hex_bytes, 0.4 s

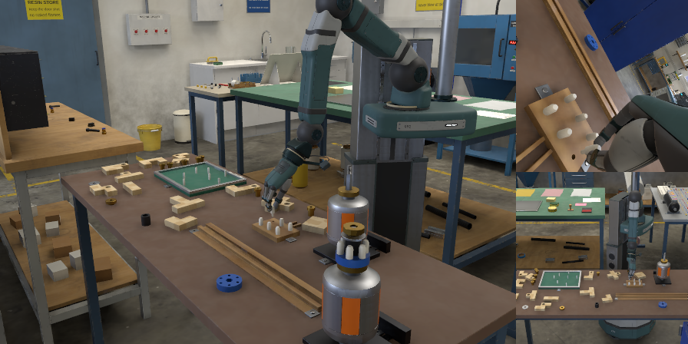R 34 505 1311, -18 97 18, -72 0 -69, 0, tips 15 37 124, 16 59 125, 7 44 65. Base. Camera 569, -1 29 96, 100 2 0

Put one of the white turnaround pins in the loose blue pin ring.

8F0B2F5857C38036D3FFF800800800800800800800800800800800800
